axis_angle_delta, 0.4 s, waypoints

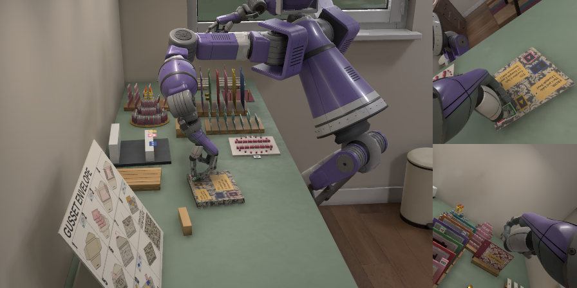R 541 -80 272, 25 24 -94, 68 64 35, 0, tips 33 78 94, 28 110 121, 5 40 64, -10 38 59. L 54 618 40, 19 23 -96, 60 74 30, 9, tips 15 -35 125, 23 -59 126, 6 -59 126, -10 -40 66. Base. Camera -923 1726 730, 59 -72 -37, -78 -63 -1

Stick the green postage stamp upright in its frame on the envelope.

right position: 0.0 0.0 0.0; thumb: 0.0 0.0 0.1; index: 0.0 -0.1 0.1; middle: 0.0 0.0 0.0; ring: 0.0 0.0 0.0
left position: -0.1 -0.1 -0.3; rotation: -0.74 0.67 0.00 5.7; gripper: 1.0; thumb: 0.0 0.0 0.0; index: 0.0 0.0 0.0; middle: 0.0 -0.1 -0.1; ring: 0.0 0.0 0.0
base: 0.0 0.0 0.0
